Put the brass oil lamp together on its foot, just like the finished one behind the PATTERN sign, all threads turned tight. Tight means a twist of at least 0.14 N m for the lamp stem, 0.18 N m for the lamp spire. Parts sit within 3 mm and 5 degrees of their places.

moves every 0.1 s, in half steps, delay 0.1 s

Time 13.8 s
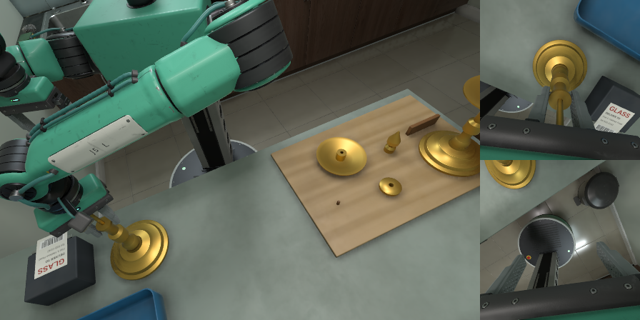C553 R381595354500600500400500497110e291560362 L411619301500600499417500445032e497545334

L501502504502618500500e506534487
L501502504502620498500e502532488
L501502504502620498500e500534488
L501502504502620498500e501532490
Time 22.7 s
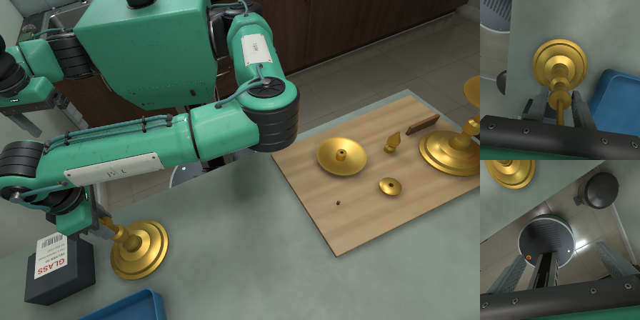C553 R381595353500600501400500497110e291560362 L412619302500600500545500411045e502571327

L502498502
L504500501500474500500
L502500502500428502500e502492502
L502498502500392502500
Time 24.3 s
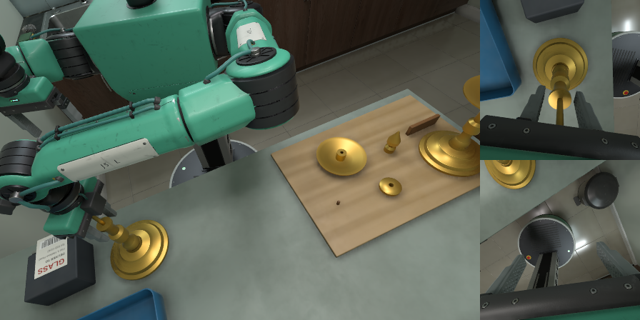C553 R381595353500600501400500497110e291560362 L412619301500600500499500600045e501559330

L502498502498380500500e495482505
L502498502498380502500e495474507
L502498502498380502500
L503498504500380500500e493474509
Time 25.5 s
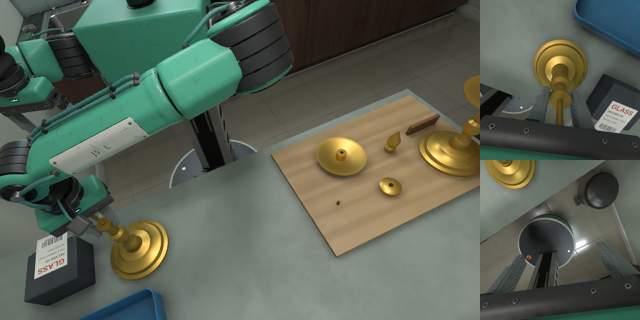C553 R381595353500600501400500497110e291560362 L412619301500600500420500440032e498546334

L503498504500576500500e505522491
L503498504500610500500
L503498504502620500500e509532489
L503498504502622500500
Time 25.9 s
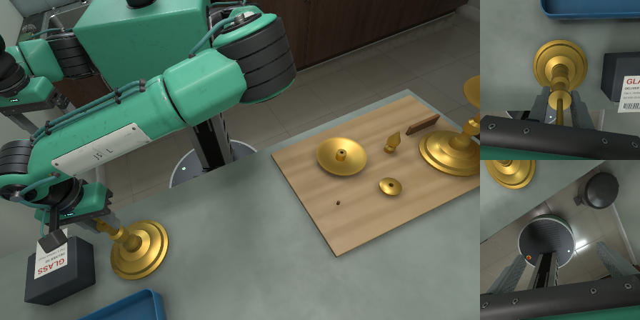C553 R381595353500600500400500497110e291560362 L411619301500600499400500492032e499549333

L503498504502622500500e507530491
L504498503502622500500
L503498504500622500500e503528492
L504498503500620500500
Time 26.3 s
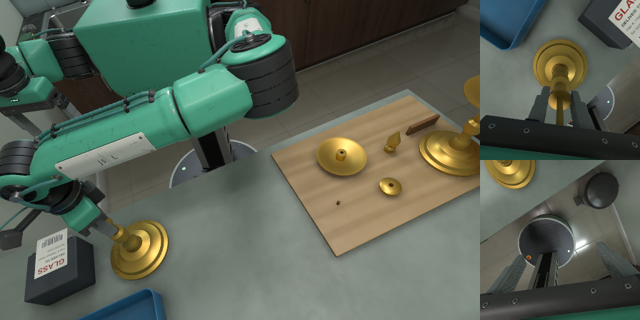C553 R381595353500600500400500497110e291560362 L411619301500600500432500573032e501555331

L504498503500620498500e501524494
L504498503500622498500
L504498503500622498500e499522494
L503498504500620498500
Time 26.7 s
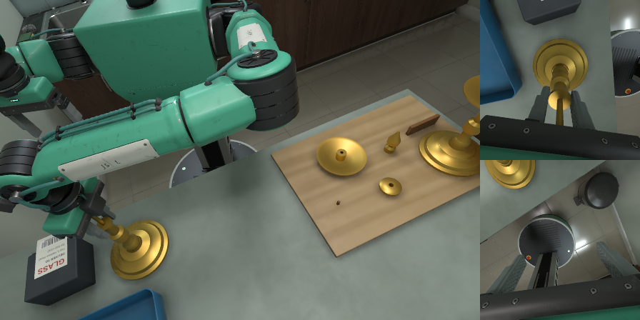C553 R381595353500600500400500497110e291560362 L412619301500600500514500599032e501560329

L503498504500620498500e495518495
L503498504502620498500
L503498504502622498500e497518496
L503498504502620498500
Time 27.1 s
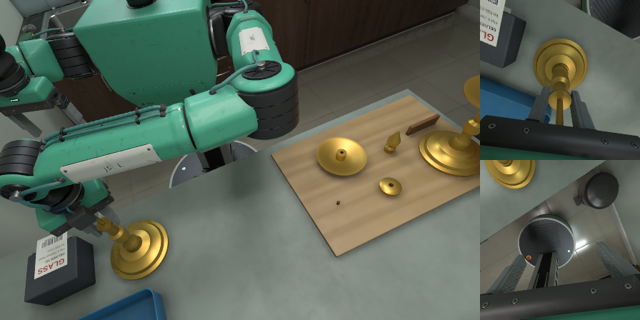C553 R381595353500600500400500497110e291560362 L412619301499600499586501552032e502564328

L503498504502620498500e496514497
L503498504500620498500
L502498502500620498500
L502498502500620498500e494514497
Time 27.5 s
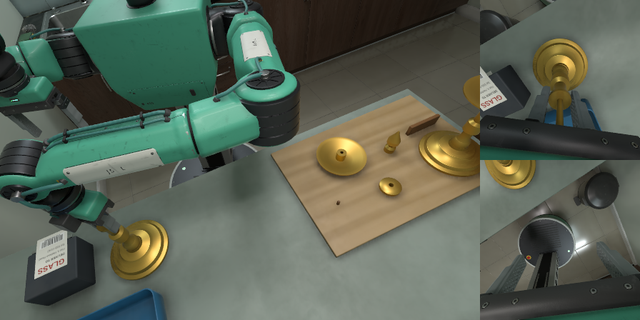C553 R381595353500600500400500497110e291560362 L412619301499600500594501466032e502568328

L502498502500622498500
L502498502500594498500
L502498502500546498500
L502496502498512498500
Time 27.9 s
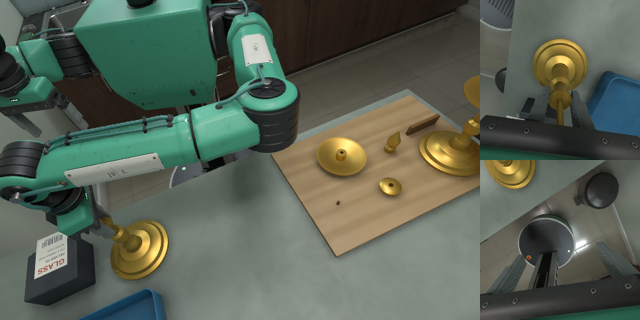C553 R381595353500600500400500497110e291560362 L412620301499600501549501413032e502571327

hold
hold
L500496502498500498514
hold
hold
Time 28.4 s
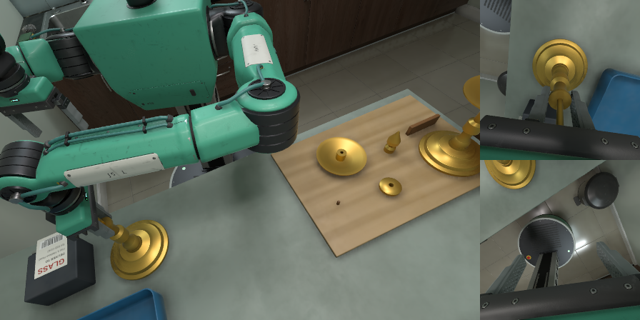C553 R381595353500600501400500497110e291560362 L412620301500600501544501410033e502571327

hold
L504500503500476500500e502492502
L504500503500432500500
L502498502498400500500
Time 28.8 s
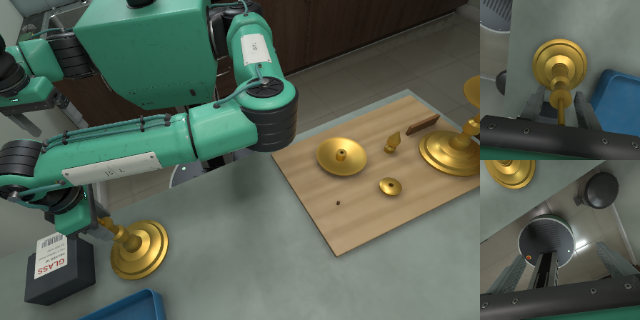C553 R381595353500600500400500497110e291560362 L412619302500600500546500411046e501570327

L500498502498392500500e498490502
L502498502498390502500
L502498502500390502500e500488502
L502498502500390502500
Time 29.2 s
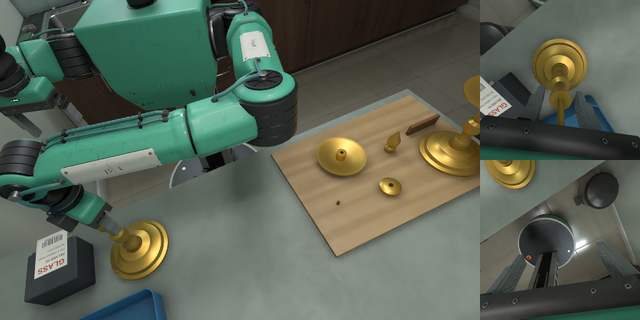C553 R381595353500600500400500497110e291560362 L412619302500600500596500473046e502568328

L502498502500390500500
L503498504500390500500e496486503
L503498504500390500500
L502498502498390500500e494484503
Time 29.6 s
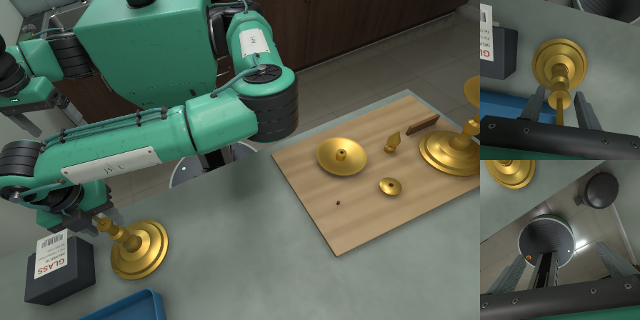C553 R381595353500600501400500497110e291560362 L412619302500600500586500552046e502565328

L502498502498390500500
L502498502500390500500e499484504
L502498502500390502500
L502498502500390502500e497482504
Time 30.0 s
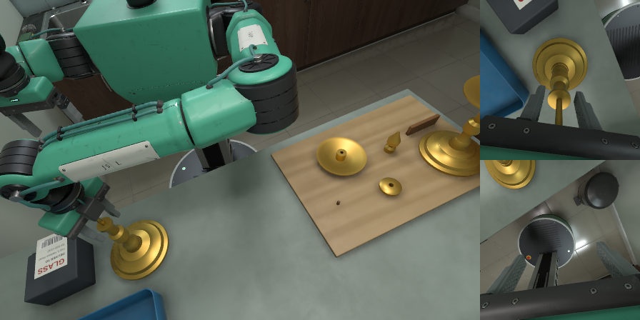C553 R381595353500600500400500497110e291560362 L412619302500600500521500598046e501561329

L503500504500390500500
L502498502500390500500
L502498502500390500500e495482505
L502498502498390500500
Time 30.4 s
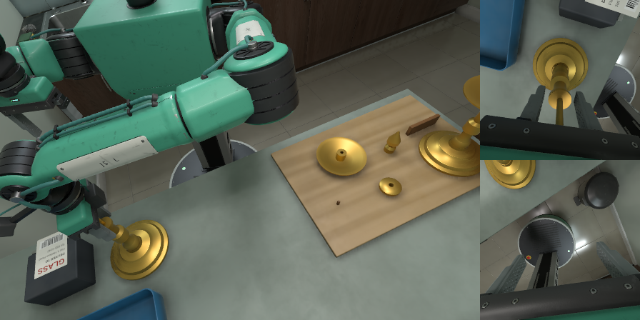C553 R381595353500600500400500497110e291560362 L412619302500600500443500582046e501557330

L502496502498390500500e495476507
L503498504500390502500
L503498504500390502500e493478507
L503498504500390500500
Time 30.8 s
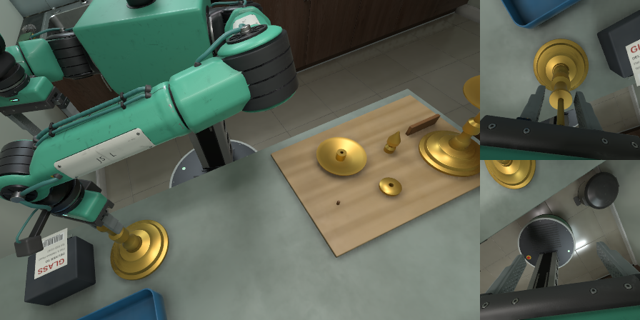C553 R381595354500600500400500497110e291560362 L412619301500600500401500515046e500552332

L500498502498390500500
L502498502498414500460e491480507
L502498502500458500460
L502498502500490500465
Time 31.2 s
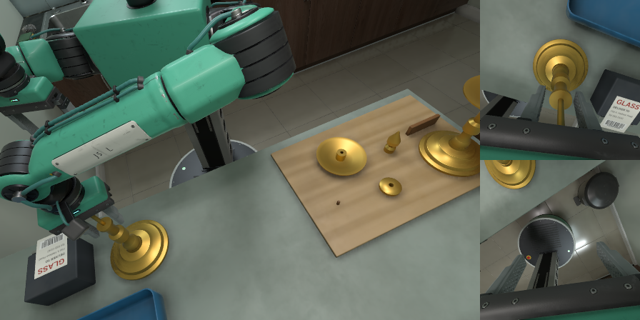C553 R381595353500600500400500497110e291560362 L412619302500600500417500444035e498547334

hold
L504498503500528500500
L504498503500574500500
L504498503500608500500e509530489
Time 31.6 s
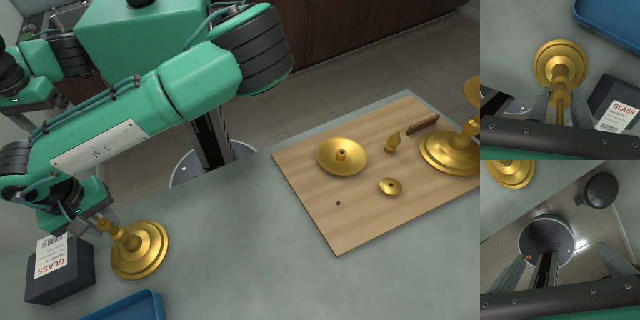C553 R381595353500600500400500497110e291560362 L411619301500600500419500441031e498547334

L504498503502622500500
L503498504502622500500e505530489
L503498504502622500500
L503496504502622500500e503528492
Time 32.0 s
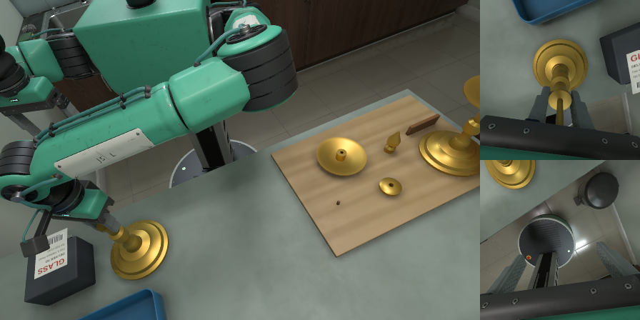C553 R381595353500600500400500497110e291560362 L412620301500600500403500525031e500553331

L503496504502622500500
L503496504500622500500e503524494
L503496504500620500500
L503496504500620498500e499522494
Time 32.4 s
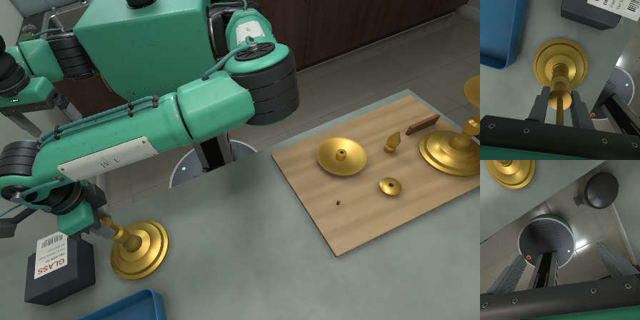C553 R381595353500600501400500497110e291560362 L412620301500600500459500591031e501558330

L503496504500620498500
L503496504500620498500e497520494
L503496504500620498500
L503496504502620498500e497518496
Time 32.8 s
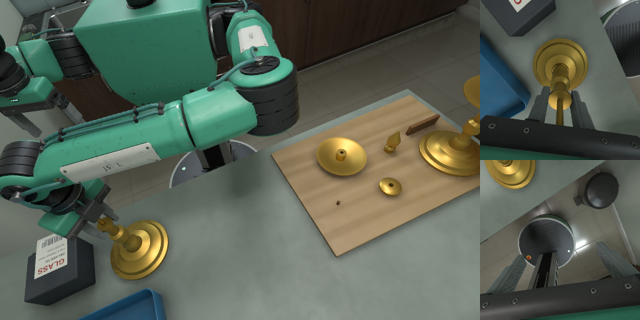C553 R381595353500600500400500497110e291560362 L412620301500600500535501594031e502563329

L503496504502620498500
L503496504502620498500e496516497
L503496504502620498500
L503496504502620498500e494512497
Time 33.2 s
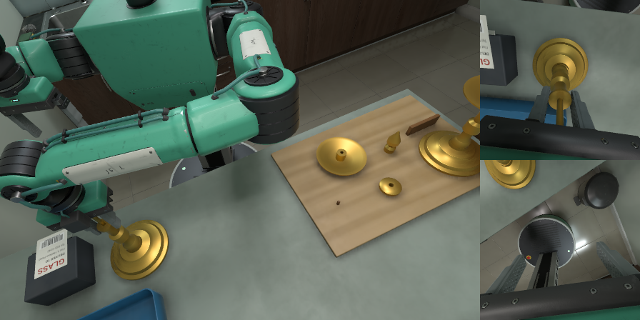C553 R381595353500600501400500497110e291560362 L412620301499600499598501521031e502566328

L503496504502620498500
L503496504500620498500e492508497
L503496504500620498500
L503496504500594498500
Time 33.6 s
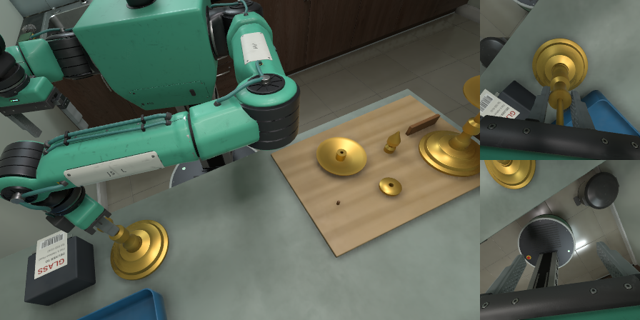C553 R381595353500600501400500497110e291560362 L412620301499600500578501437031e502569328

L503496504500548498500
hold
hold
L503496504498500498514
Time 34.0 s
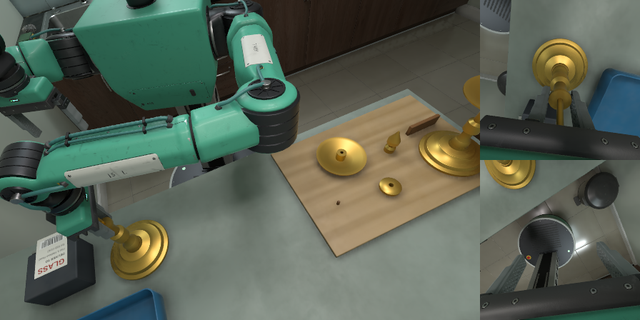C553 R381595353500600501400500497110e291560362 L412620301499600500544501410031e502571327

hold
hold
L502498502500498500500
L502498500500492500500
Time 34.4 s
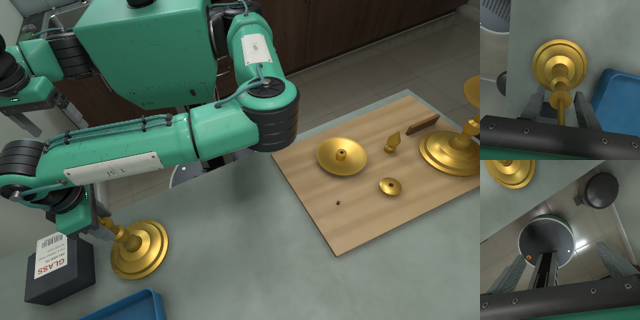C553 R381595354500600500400500497110e291560362 L412620302500600500544500410045e502571327

L502498502500454500500e496494501
L502498502500412500500
L502498502498392500500e500490502
L502500502498390500500
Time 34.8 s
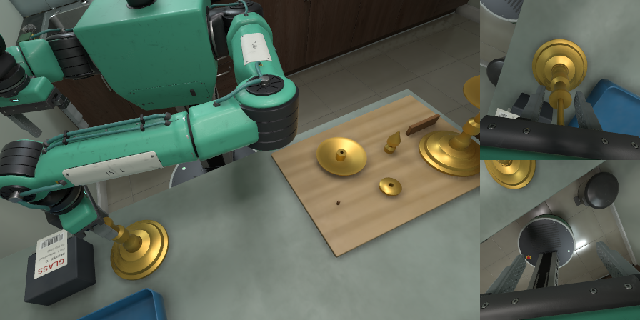C553 R381595353500600501400500497110e291560362 L412620302500600500571500430045e501570327

L503498504500388502500e500488502
L503498504500388502500
L502498502500388500500e498488502
L502498502500390500500
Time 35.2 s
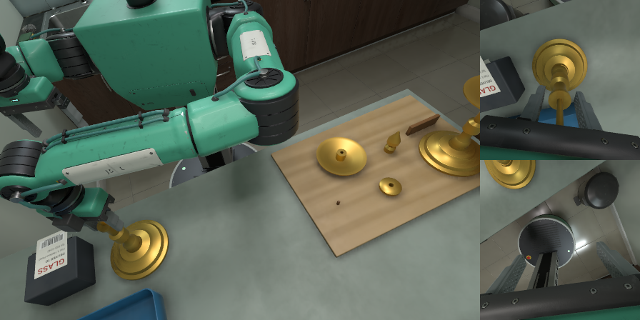C553 R381595353500600500400500497110e291560362 L412620302500600500600500505045e502567328

L502498502498388500500e496484503
L502498502498388500500
L500498502500388500500e494486503
L502498502500388502500
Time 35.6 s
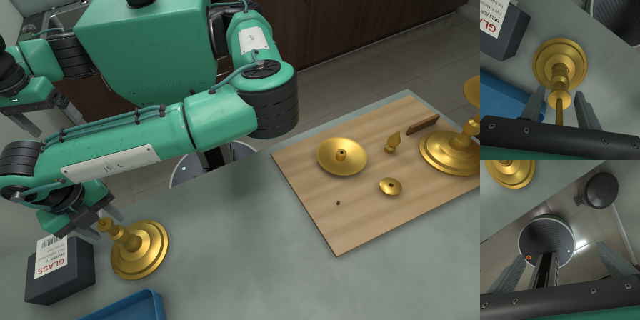C553 R381595353500600500400500497110e291560362 L412620301500600500564500577045e502564329

L502498502500388502500e499484504
L503498504500390500500
L503498504500390500500
L502498502498388500500e497482504
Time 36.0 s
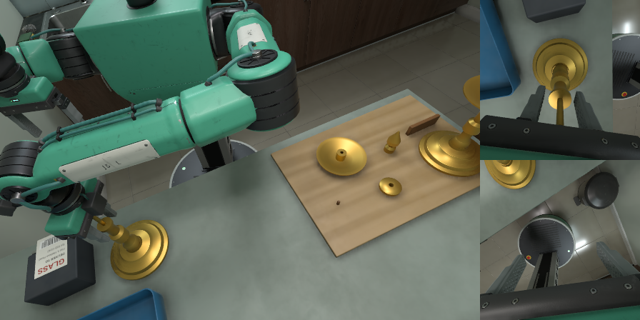C553 R381595353500600500400500497110e291560362 L412620302500600500487500599045e501560329

L502498502498388500500
L502498502500388500500e493478505
L503498504500388502500
L502496502498390500500e495478507
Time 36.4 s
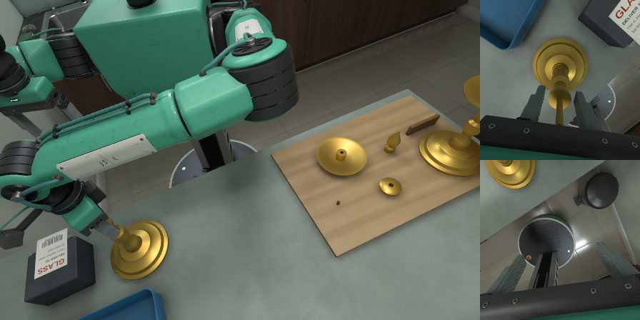C553 R381595353500600500400500497110e291560362 L412620302500600500425500566045e500556331

L502498502500390500500
L502498502500388502500e491476507
L503500504498388502500
L503498504498390500500
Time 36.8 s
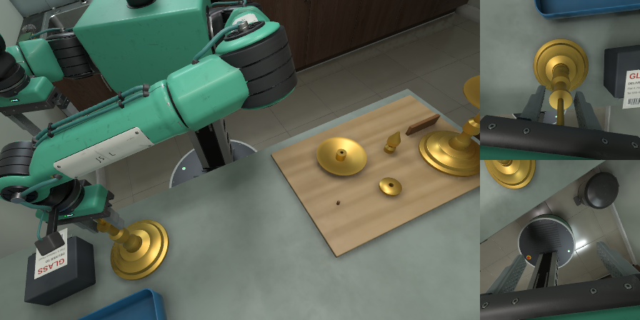C553 R381595353500600501400500497110e291560362 L412620301500600500402500478045e499550332

L502498502500390500500e487476510
L502498502500388500500
L502496502498388500500e485470512
L502498502498396500460
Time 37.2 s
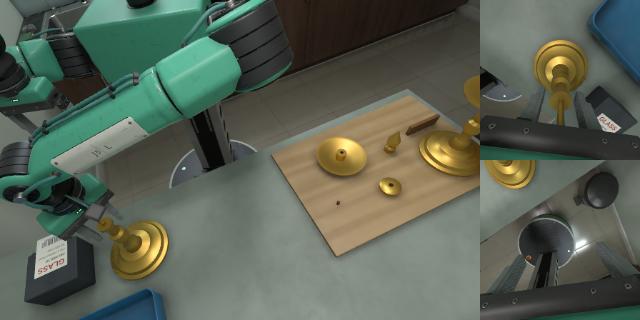C553 R381595353500600501400500497110e291560362 L412620302500600500449500414045e497544335

L502498502500436502460
L502498502500478502465
L503498504500496500500
L503498504500508500500
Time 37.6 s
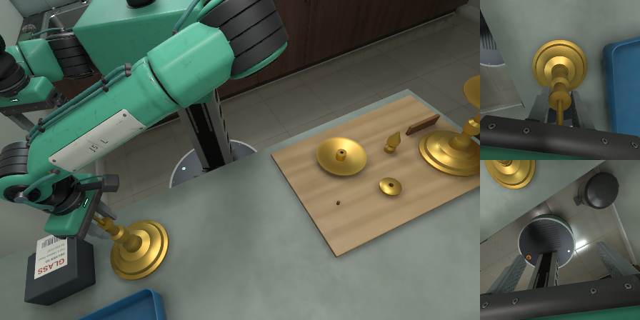C553 R381595353500600500400500497110e291560362 L412620301500600500496500400032e496541336

L503498504500550500500e503514494
L503498504500594500500
L503498504500614500500e510532487
L503498504502618500500
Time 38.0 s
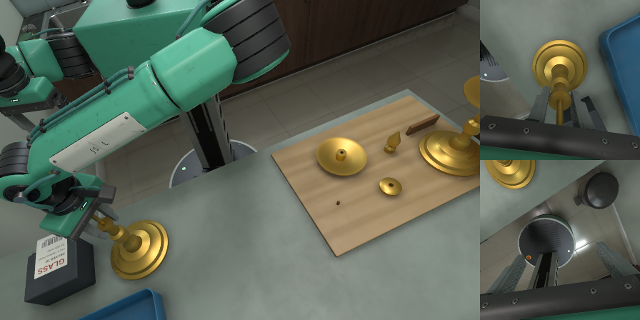C553 R381595353500600501400500497110e291560362 L412620301500600499463500407032e497543335

L503498506502620500500e508534487
L503498506502620500500
L503498506502620500500e504534487
L503498506502620498500
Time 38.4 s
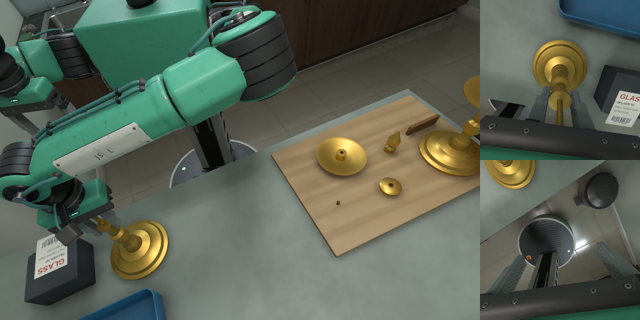C553 R381595353500600501400500497110e291560362 L412620301500600499409499458032e499549333

L503498506502622498500e503530490
L503498506502620498500
L505498505502620498500e501526492
L505498505500620498500
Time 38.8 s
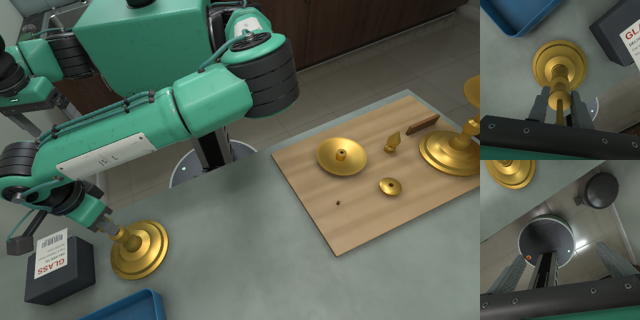C553 R381595353500600500400500497110e291560362 L411620301499600500415500553032e501555331

L505498505500622498500e499524494
L505498505500620498500
L504496503500620498500e497520494
L504496503500620498500
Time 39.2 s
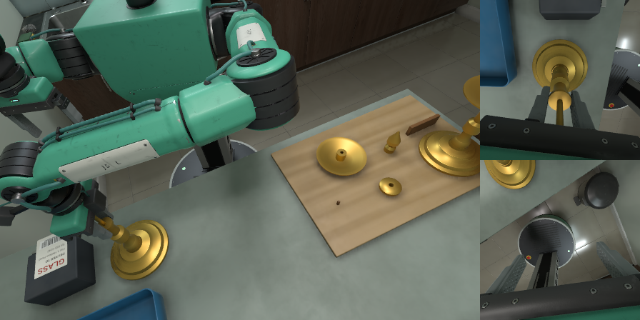C553 R381595353500600501400500497110e291560362 L411620301499600500487500599032e501561329

L504496503500620498500e499518496
L504496503500620498500
L504496501500620498500e497516496
L504496501500620498500
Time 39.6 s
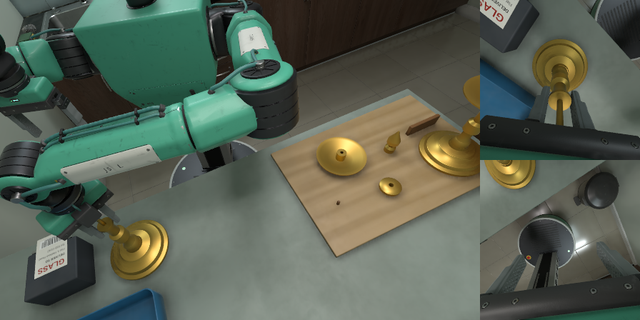C553 R381595353500600501400500497110e291560362 L411620302500600500568500573032e502564328

L504496501500618498500e496514497
L504496501500616498500
L502496502500604498500e498510498
L502496502500592498500
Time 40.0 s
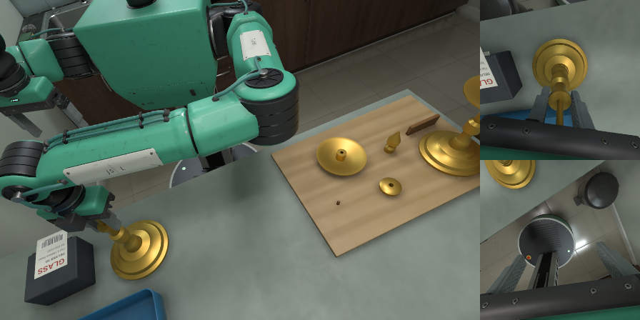C553 R381595354500600500400500497110e291560362 L412620302499600500600501495032e502568328

L502496502500576498500
L502496502500560498500
L500496502500538500500
hold
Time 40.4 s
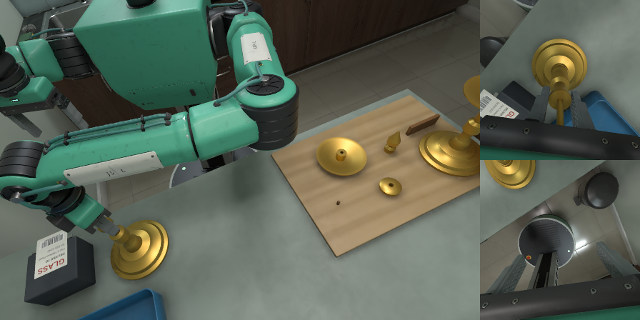C553 R381595353500600500400500497110e291560362 L412620301500600500585500447032e502570327

hold
hold
L503496504500502500516
hold
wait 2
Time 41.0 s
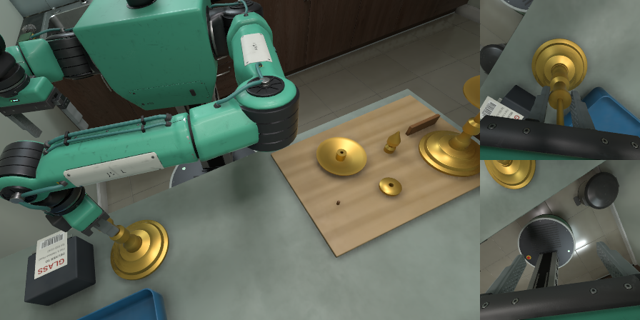C553 R381595353500600501400500497110e291560362 L412620301500600500578500438032e502570327

L502498502
hold
L502486502500496500500
L502462502500488500500e499476504
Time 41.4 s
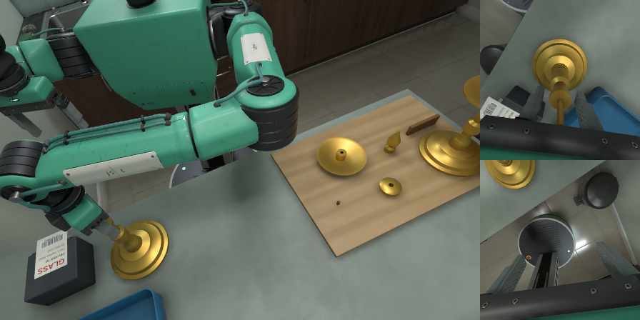C553 R381595353500600500400500497110e291560362 L412620302500600500578500437048e502570327

L500440502500482500500e495462507
L501430504500478500500
L503424504498478500500
L504418501498480500500
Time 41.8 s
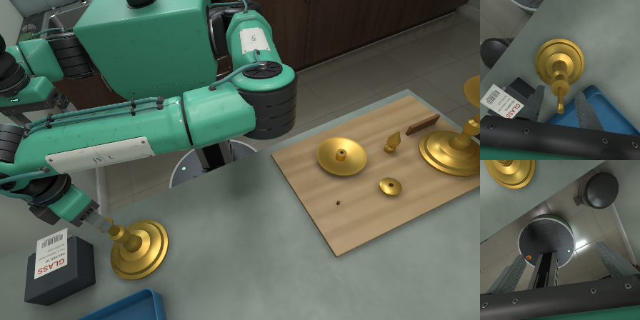C553 R381595353500600500400500497110e291560362 L412611301500600500584500445048e501563329

L527424507500470500503
L563436516500448500500e553462519
L595462520500428500500e586470525
L612494524500416502500e605488529
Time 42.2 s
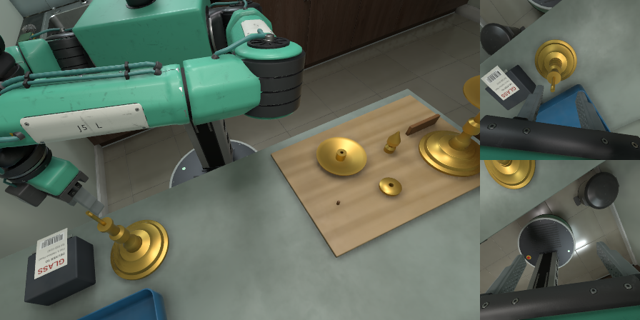C553 R381595353500600501400500497110e291560362 L418594303500600500596500470051e506555331

L618520527500410502504e611502532
L618526527500408500500e610508538
L618526527502408500503e607506547
L618526527502408500500
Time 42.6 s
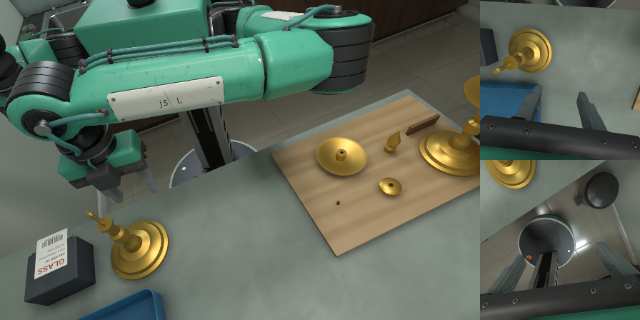C553 R381595353500600500400500497110e291560362 L442595307500600499594501535055e529553339

L620526527500408500500
L620526527500408500500e597514566
L618526527502408500505e592516571
L616526527502408500500e587518575
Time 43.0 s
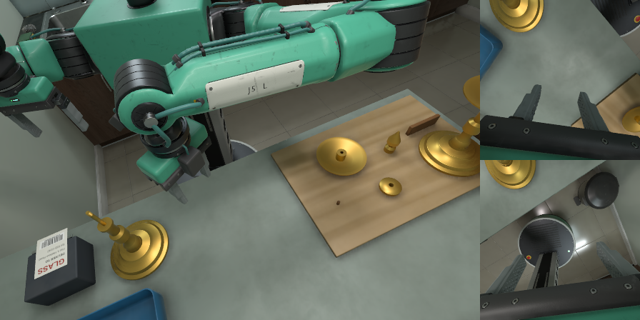C553 R381595353500600500400500497110e291560362 L464600311500600499558501581058e552556352

L616526525500408500500e581522580
L616526525500408500500e576524585
L618526525502408500505
L616524525502408500500
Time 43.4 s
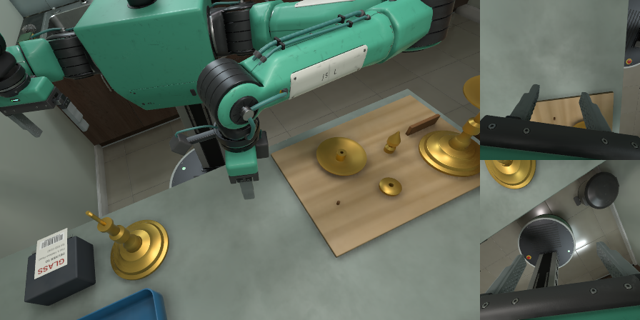C553 R381595353500600501400500497110e291560362 L490606316499600499493501600063e571560369

L616524525500408500500
L616524525500408498500
L616524525502408498504e539532586
L614526523500410500500e533532586
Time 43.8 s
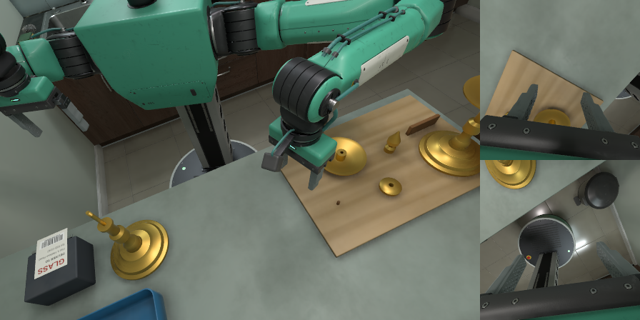C553 R381595353500600500400500497110e291560362 L515612321499600499431500573068e583569389

L614524523500410500503e527534581
L614524525500408500500
L614524523500408498500
L616526523502408498500
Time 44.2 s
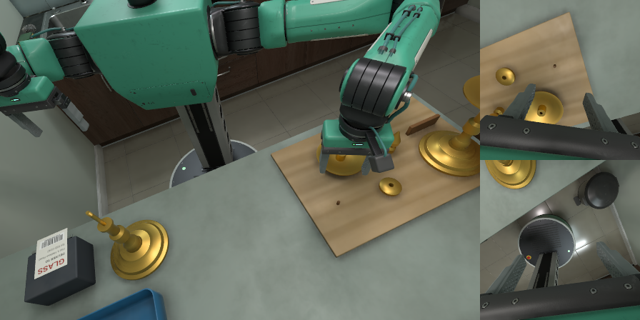C553 R381594354500600500400500497110e291560362 L544618326499600500400499505075e590576407

L612532524500410500504
L608542522500414500500
L589560519500428500500
L564584514500448500500
